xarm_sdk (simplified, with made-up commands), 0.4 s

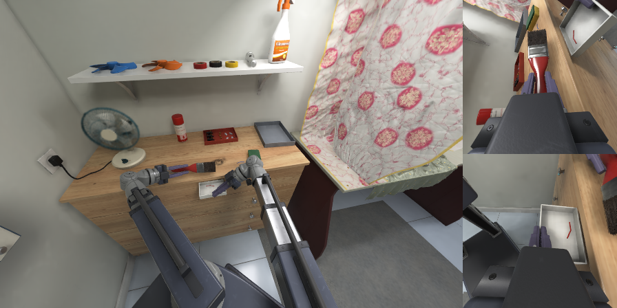R 354 354 831, -60 51 -62, 71 70 -10, 2. L 354 532 897, 90 -27 -34, -42 -34 -84, 22. Camera 31 48 1450, 64 42 -65, 55 -84 0
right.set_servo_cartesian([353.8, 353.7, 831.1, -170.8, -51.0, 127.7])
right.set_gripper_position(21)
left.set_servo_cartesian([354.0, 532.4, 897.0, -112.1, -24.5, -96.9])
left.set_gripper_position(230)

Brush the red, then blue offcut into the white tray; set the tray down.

right.set_servo_cartesian([415.7, 294.2, 830.6, -170.8, -51.1, 127.7])
right.set_gripper_position(0)
left.set_servo_cartesian([474.7, 495.0, 897.9, -111.7, -24.2, -100.4])
left.set_gripper_position(10)
